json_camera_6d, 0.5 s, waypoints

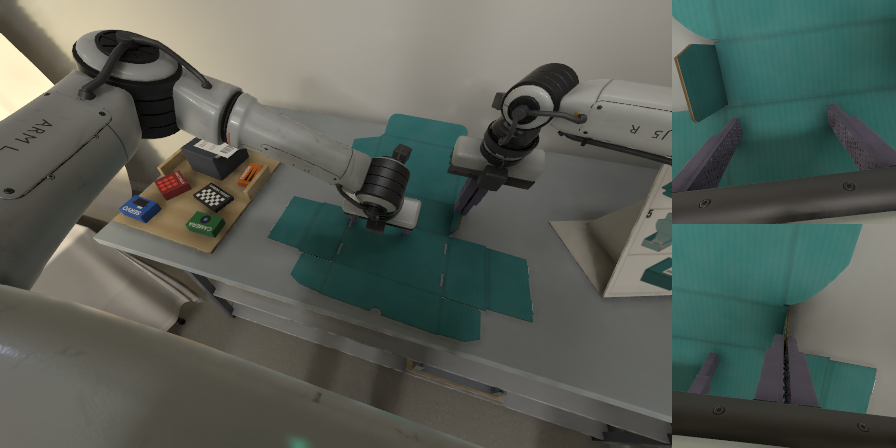R 269 -35 547, 6 47 88, 94 26 -21, 3. L 102 -1 597, 15 20 97, 95 25 -20, 105. Base. Head 17 52. Camera 489, 0 -62 -79
{"right": {"position": [0.269, -0.035, 0.547], "rotation": [0.324, -0.842, 0.431, 0.944, 0.257, -0.208], "gripper": 0.003}, "left": {"position": [0.102, -0.001, 0.597], "rotation": [0.283, -0.947, 0.152, 0.947, 0.251, -0.199], "gripper": 0.105}, "base": [0.000, 0.000, 0.000], "head": [0.298, 0.908]}

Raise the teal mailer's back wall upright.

{"right": {"position": [0.247, 0.019, 0.525], "rotation": [0.295, -0.906, 0.303, 0.950, 0.245, -0.194], "gripper": 0.000}, "left": {"position": [0.100, 0.005, 0.607], "rotation": [0.273, -0.948, 0.163, 0.952, 0.242, -0.188], "gripper": 0.106}, "base": [0.000, 0.000, 0.000], "head": [0.296, 0.907]}
